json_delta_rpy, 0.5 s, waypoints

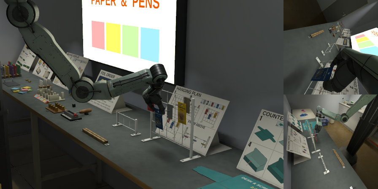R 652 -216 228, 47 -5 -88, 8 100 -2, 35, tips 20 18 149, 19 92 150, 8 52 85, -13 49 75. Base. Camera -641 -1647 796, 62 74 -25, 77 -64 1

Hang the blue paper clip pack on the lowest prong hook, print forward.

{"arm": {"position": {"x": 29.0, "y": -1.6, "z": -3.6}, "rotation": {"roll": -0.1, "pitch": -0.1, "yaw": -0.1}, "grip": 0.17, "thumb": {"thumb_x": 0.1, "thumb_y": 3.4, "thumb_z": -0.1}, "index": {"index_x": 0.3, "index_y": -2.9, "index_z": -0.3}, "middle": {"middle_x": 0.0, "middle_y": 0.0, "middle_z": 0.6}, "ring": {"ring_x": 0.0, "ring_y": 0.0, "ring_z": -0.1}}}
